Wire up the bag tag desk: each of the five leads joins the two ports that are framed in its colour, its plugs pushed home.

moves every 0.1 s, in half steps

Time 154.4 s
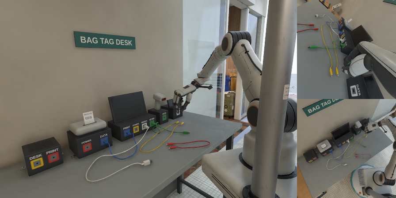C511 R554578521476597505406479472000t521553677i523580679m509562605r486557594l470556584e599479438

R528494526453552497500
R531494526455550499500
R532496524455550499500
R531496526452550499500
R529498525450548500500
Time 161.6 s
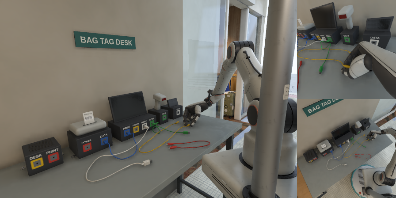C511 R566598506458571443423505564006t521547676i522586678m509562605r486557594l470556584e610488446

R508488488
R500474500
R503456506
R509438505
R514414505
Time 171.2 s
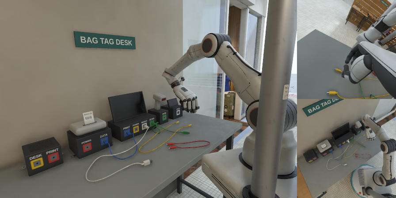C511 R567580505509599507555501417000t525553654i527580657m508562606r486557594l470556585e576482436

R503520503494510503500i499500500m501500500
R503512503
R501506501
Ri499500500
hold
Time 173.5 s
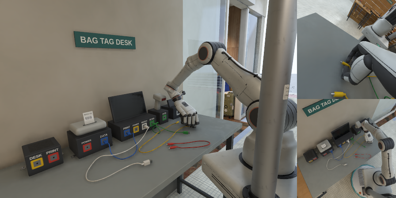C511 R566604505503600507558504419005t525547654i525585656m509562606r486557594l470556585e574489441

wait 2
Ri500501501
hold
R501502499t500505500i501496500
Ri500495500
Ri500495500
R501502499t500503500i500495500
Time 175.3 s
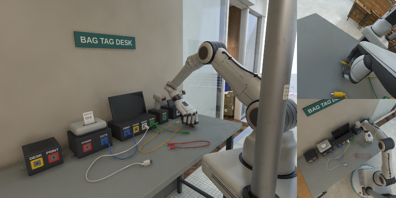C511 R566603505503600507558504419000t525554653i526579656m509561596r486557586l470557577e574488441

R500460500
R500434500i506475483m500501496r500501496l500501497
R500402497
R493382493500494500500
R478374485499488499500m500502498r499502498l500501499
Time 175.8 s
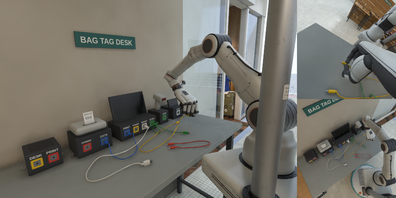C511 R565582505502600508560505420000t525554653i526579656m509562591r486558581l469558573e576480434

R457388470500478497500
R433414454500464497500
R415440442498452496500r500502499
R405460435498448496500
R402476432500446497500
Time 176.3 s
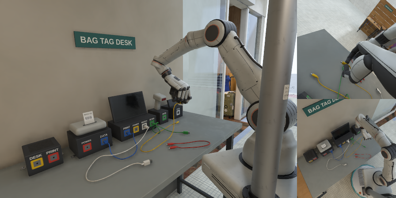C511 R550561495501600508581504441000t525554653i526579656m509564589r486561579l469559572e572471419

R399482432500444497500
R400486434499444499500
R399492432499444499500
R403496434499444499500
R402502432499444499500
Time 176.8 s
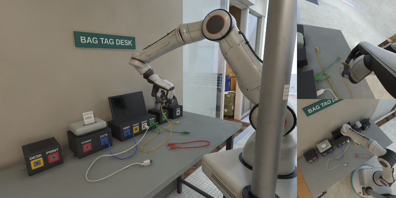C511 R519557475500600508600501496000t525554653i526579656m509564589r486561579l469559572e565467405

R400506434499444501500
R399512432499442501500
R406518436500446500500
R406526436499446501500
R423530450499456501500
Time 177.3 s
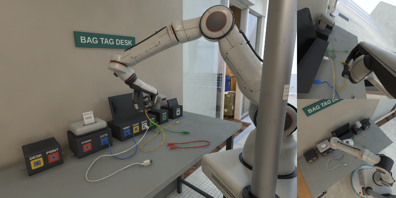C511 R492561457498600506588499547000t525554653i526579656m509564589r486561579l469559572e558468395

R452526469500472503500
R480516486500488503500
R496506496499496504500
hold
hold
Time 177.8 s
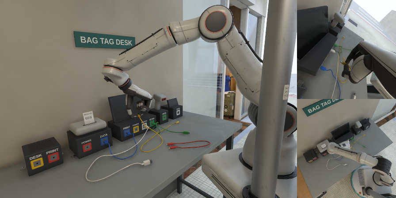C511 R485565452496600506581500558000t525555653i526579656m509564589r486561579l469559572e556469393

R503500503
hold
hold
R504500501
R506500503
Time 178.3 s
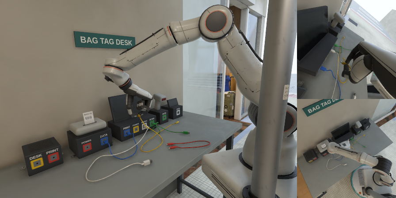C511 R485565453496600506581500558000t525555653i526579656m509564589r486561579l469559572e556469393

hold
hold
hold
B499502500
B496508500
B491516500
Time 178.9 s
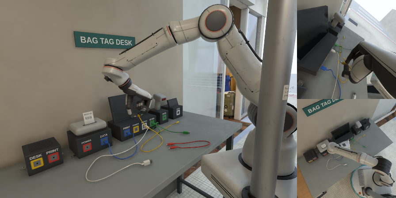C511 R485565452496600505581501558000t525555653i526579656m509564589r486561579l469559572e555469392

B486525500
B482533500
R499500499501500499500 B478540500
Ri506474482 B475545500
B472551500
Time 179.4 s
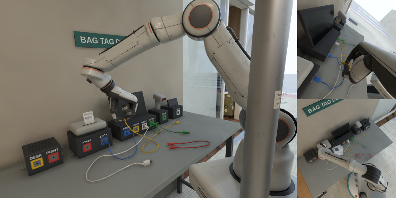C511 R468565438496600506581500558000t525554653i526579656m509564589r486561579l469559572e539469378

B470554500
B469557500
B468559500
B467560500
B467560500
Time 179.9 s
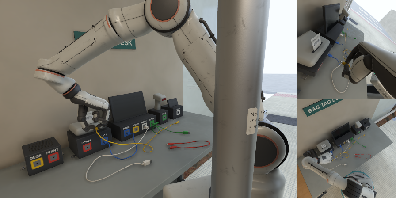C511 R439565412496600506581500558000t525554653i526579656m509564589r486561579l469559572e513469354

R503500500 B468558500
B471554500
B473550500
B476544500
B479539500
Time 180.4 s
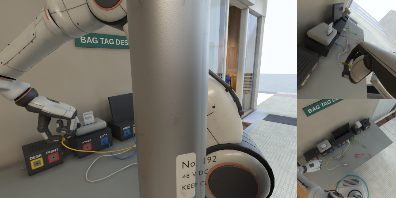C511 R416565391496600506581500558000t525554653i526579656m509564589r486561579l469559572e488469332

B483531500
B488522500
R504500501499500501500 B492514500
B497506500
hold
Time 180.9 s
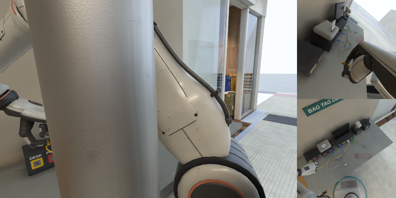C511 R408565384496600506581500558000t525554653i526579656m509564589r486561579l469559572e479469324

hold
Rt503525487
hold
hold
hold
hold
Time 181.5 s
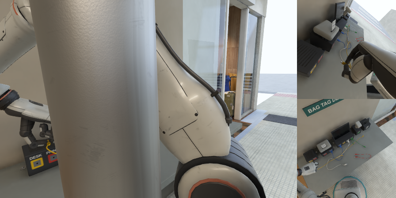C511 R408565384496600505581500558000t525555654i526579656m509564589r486561579l469559572e479469324

R500512497
R497530492
R490566482
R482596475
R479600478500502500500
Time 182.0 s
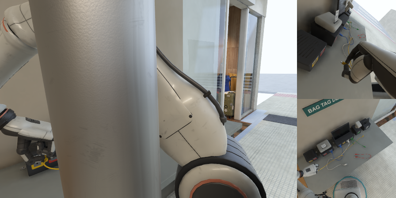C511 R405581380497600505582500558000t525555654i526579656m509564589r486561579l469559572e474472324

R481584485
R486554498
R492526506
R497506506
hold
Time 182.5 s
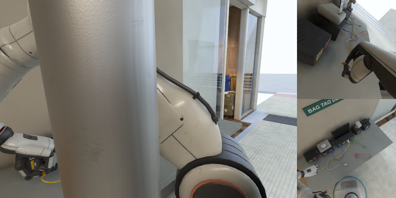C511 R402592380496600505582500557000t525555654i526579656m509564589r486561579l469559572e466478326

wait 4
R501500499
hold
hold
hold
R485506513500498500500
R467514529503494500500
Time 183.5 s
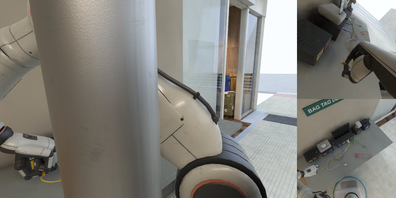C511 R401592381496600505582500558000t525555654i526579656m509564589r486561579l469559572e466479326

R455516545
R448512553500496500500
R459506547
R470502535i506474481
R481500523
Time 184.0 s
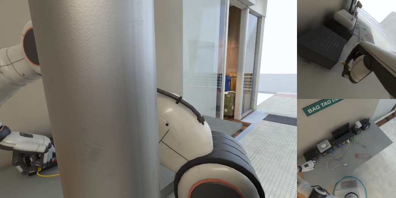C511 R390595393497600505580499560000t525555654i526579656m509564589r486561579l469559572e457490332

R486498517
R492498512
R496500504
R496500504
R496498507501500501500
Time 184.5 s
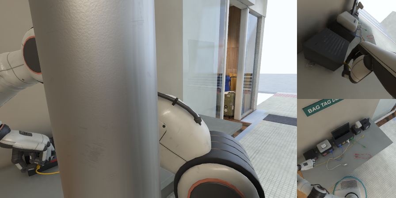C511 R387594395497600506580499560000t525555654i526579656m509564589r486561579l469559572e455493333

hold
hold
hold
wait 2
R495498506
R490498510
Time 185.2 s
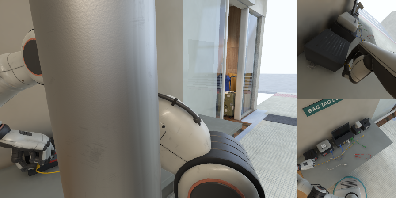C511 R386594396496600506580499560000t524555654i526579656m509564589r486561579l469559572e455493334

R488498516
R488498516
R491496513
Rt506525485i506474483
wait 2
R495496506
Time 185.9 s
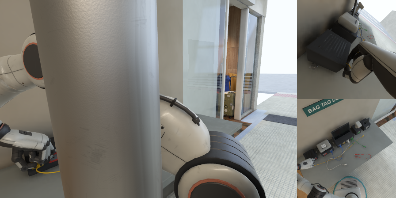C511 R385594398496600506580499559000t522555654i526579657m509564589r486561579l469559572e454495334

R499498501
R503498497
R505500494t504519489i504480487
Rt501507497i502493497
R504500496t499500500i499500500
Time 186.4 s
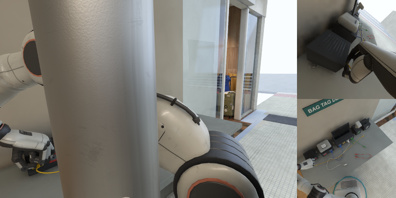C511 R386594397496600507580499560000t524555654i527579657m509564589r486561579l469559572e455494334

R504500496t498499500i499501500
Rt499498500i499502500
R504498496t499498499i500502499
R504496496t500495500i499504500m500499502r500499502l500499502
R506494497t501496500i499504499m500499508l500500504
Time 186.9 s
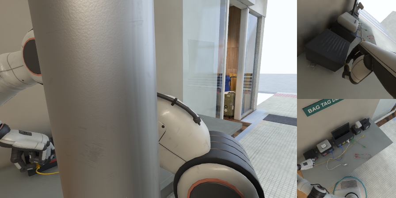C511 R386594396496600506580499560001t522551654i525583657m509564590r486561580l468559573e455493334

R506488497i500503500m500497511r500497508l500499505
R510476495i500501500m500498510r500498505l502497508
R520462497t501504500i500497500m499500509r500498511l502497509
R548456510i500495500
R579458527t501502500i500498499
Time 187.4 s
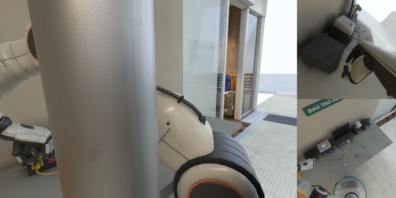C511 R389588396496600506580499560001t524551654i525584657m509561604r486557590l470556583e460486332

R597462539t502508497i502492496m500500498r500500499l500500498
R602464541t501500500i500498499m500500501r500500501l500500499
R599466541t501506497i501492497m500500498r500500498l500500498
R587470535501502499500t499497502i499502502m500501502r500500502l501500501
R564478525t500502499i501497499m500501499r500500499l501500500
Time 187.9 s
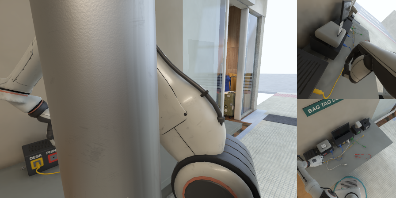C511 R417577407495600506580500560000t525557652i526578654m509561603r486557592l470556583e479471333

R539488514t499496502i500503502m499501502r500500502l500500501
R514496505500502497500r500500501
R503500503
Rt500499501m500500501
hold
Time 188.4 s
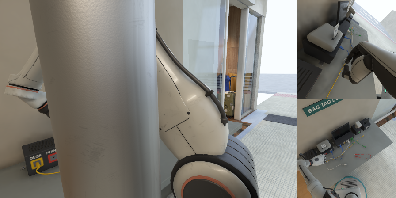C511 R421576409496600506580500559000t524553654i527580656m508562605r486557594l469556584e481470333

hold
B502496500
B505489500
B508481500
B511473500
